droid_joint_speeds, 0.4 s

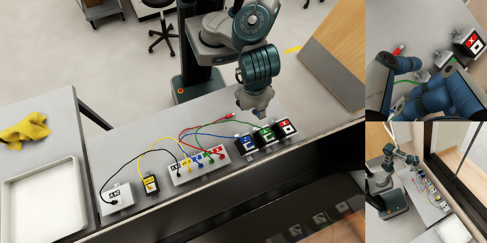R joints -35 76 14 106 -37 69 -13, 483 -21 172, -2 31 -95, 100 10 1, 23, tips 0 -22 157, -17 0 122, 0 20 157, 23 0 93. Torso joints 518. Base. Camera 691 -316 717, -38 7 -92, 27 96 -4

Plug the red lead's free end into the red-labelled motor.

[0.76, -0.14, 0.83, -0.13, -0.71, 0.03, -0.03, 0.86, 0.000, 0.000, 0.000, 0.000, 0.000, 0.000, 0.000, 0.000, 0.000, 0.000, 0.000, 0.000, 0.000, 0.000, 0.000, 0.000]
